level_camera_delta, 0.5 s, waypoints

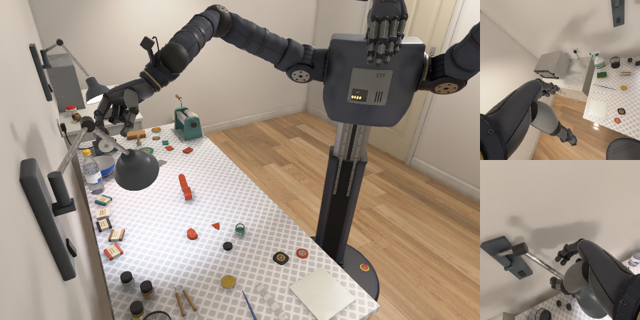R -287 313 649, -12 71 -69, -99 0 17, 33, tips 15 22 124, 24 70 125, 6 70 125, -10 40 66, -22 39 60. L 314 174 779, 0 100 0, 27 0 96, 96, tips 15 12 123, 21 -106 124, 4 -106 125, -13 -107 122, -28 -104 102. Camera 883, 0 52 86, 100 0 0

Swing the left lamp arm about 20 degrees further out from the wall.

R497515485500500500494t500503501i500499500m500499501r500500500l501500500 L500500501
